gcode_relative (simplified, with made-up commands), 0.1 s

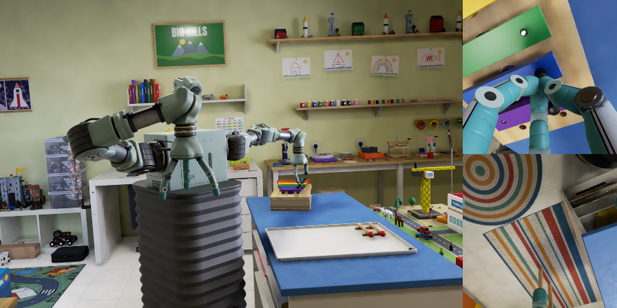R 444 -274 330, 0 0 -100, 0 100 0, 142, tips 0 -82 147, 71 41 147, -71 41 147. L -135 811 137, 0 0 -100, 72 69 0, 0, tips 0 5 147, 6 -5 147, -6 -4 147. Base. Camera 1430 -914 557, -77 62 -11, 63 77 -5

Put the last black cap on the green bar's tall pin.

T2 G91 G1 X0.1 Y0.4 Z5.1
T2 M100 (thumb) 0.0 3.9 2.4
T2 M100 (index) 5.0 -2.5 3.5
T2 M100 (middle) -4.9 -2.5 3.5
